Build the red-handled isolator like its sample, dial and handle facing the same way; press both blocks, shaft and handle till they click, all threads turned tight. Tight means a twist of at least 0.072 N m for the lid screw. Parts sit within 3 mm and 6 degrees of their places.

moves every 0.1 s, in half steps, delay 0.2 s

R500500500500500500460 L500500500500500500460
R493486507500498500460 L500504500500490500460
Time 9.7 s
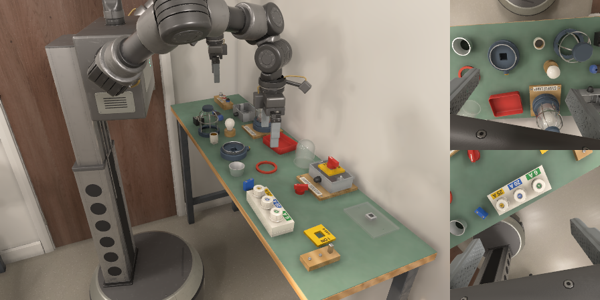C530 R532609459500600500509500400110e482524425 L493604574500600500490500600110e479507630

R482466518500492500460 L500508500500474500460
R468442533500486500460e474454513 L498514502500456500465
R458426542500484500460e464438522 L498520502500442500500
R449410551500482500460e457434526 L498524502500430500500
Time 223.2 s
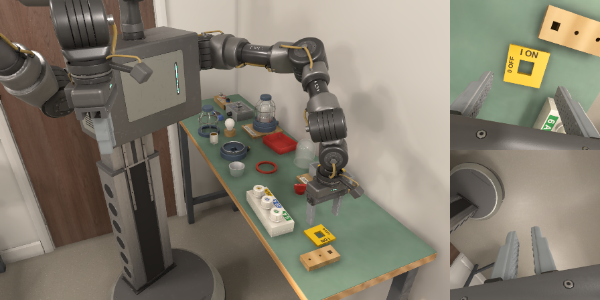C530 R449576386500600500512500401018e386505390 L570666439500600500410500457079e561567493

hold
Re501492492 L500510500
L498526500498500500500
L498542500
L498554500
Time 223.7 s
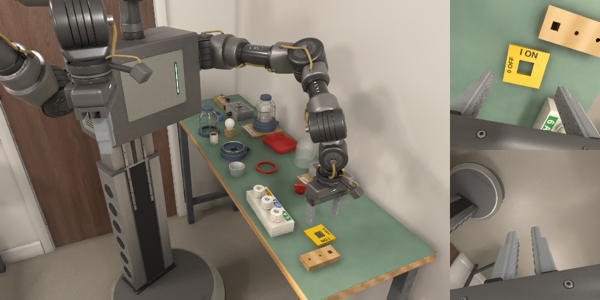C530 R449576386500600500512500401018e386505390 L570666439500600500410500457079e561567493

L500550498
L500546500
L500536500
L500528502
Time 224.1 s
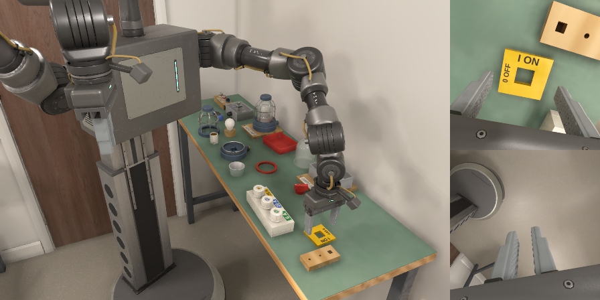C530 R449576386500600500512500401018e386504389 L570676439500600500410500457079e560574491

L500516500
L500508500
hold
hold
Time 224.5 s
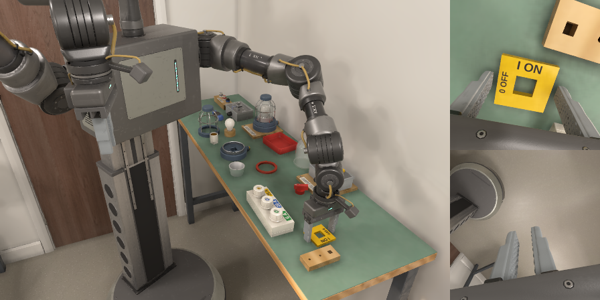C530 R449576386500600500512500401018e386504389 L570682439500600500410500457079e559579490

hold
L500498500500500500481
hold
hold
hold
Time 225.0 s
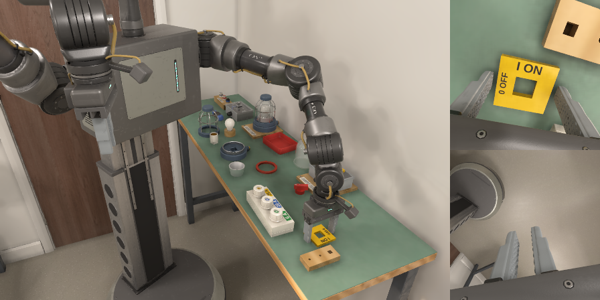C530 R449576386500600500512500401018e386504389 L570682439500600500410500457077e559579490

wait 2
L500488500
L500466500
L502442502
L503430506502498500500
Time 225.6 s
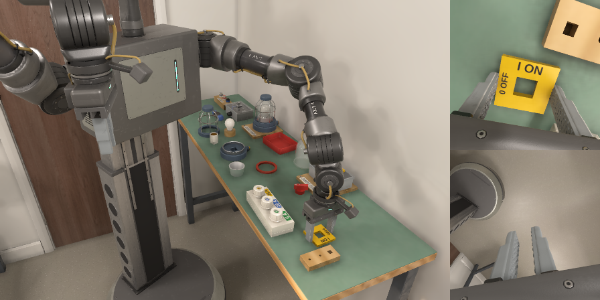C530 R449576386500600500512500401018e386504389 L570682439500600500410500457065e559578490

L510428519502496500500
L520430536502494500500
L528430557500492502500
L528424575500492502500
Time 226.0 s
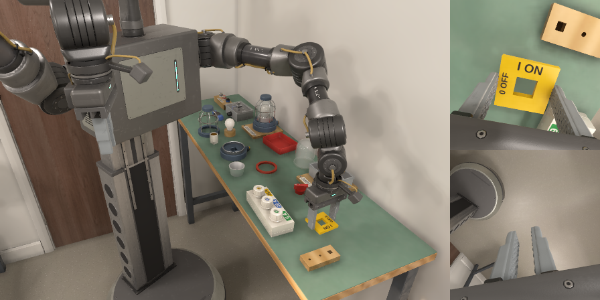C530 R449576386500600500512500401018e386504389 L571669440500600500410500456065e562569493

L517420586500490500500
L497418586500490500500e531434590
L472420578502490500500e520436580
L451420569502490502500e511440569
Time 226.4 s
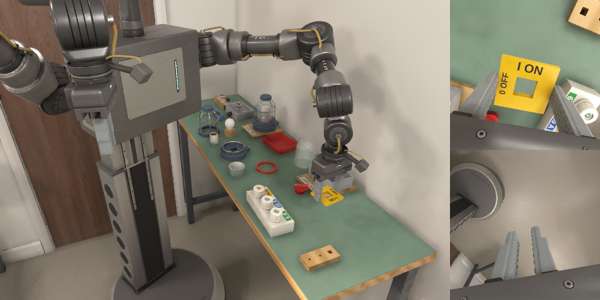C530 R449576386500600500512500401018e386504389 L576653454500600500413500450065e570557510

L438432554502490502500
L435444542502492502500
L443458528502494500500
L456470518502496500500
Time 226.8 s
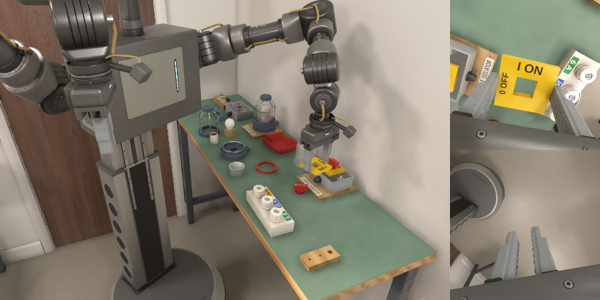C530 R449576386500600500512500401018e386504389 L567638468500600499417500444065e573545525

L469482509
L484492502500498502500
hold
hold
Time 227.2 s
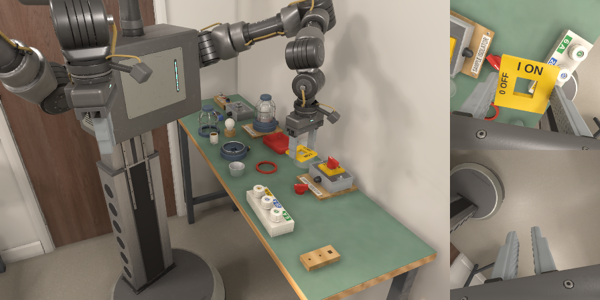C530 R449576387500600500512500401018e386504389 L558631472500600500419500442065e573540528

hold
hold
B500500504
B500500511
